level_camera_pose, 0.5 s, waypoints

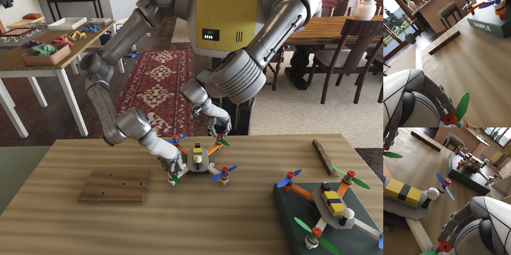R -95 628 596, -1 100 2, 95 1 -32, 13, tips 16 36 134, 26 65 135, 6 66 134, -11 46 61. L 101 626 792, 0 100 1, -100 0 -2, 13, tips 16 -36 134, 26 -65 135, 6 -65 135, -11 -46 61. Base. Camera 1532, -2 59 80, 100 3 0
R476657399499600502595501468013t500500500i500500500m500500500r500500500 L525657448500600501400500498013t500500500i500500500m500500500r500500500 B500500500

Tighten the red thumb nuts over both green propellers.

R477657399500600500555500416000t500515495i498492497m500496498r500499500 L525657448499600500400499503000t500483494i498508497m500510496r500499500 B499500500
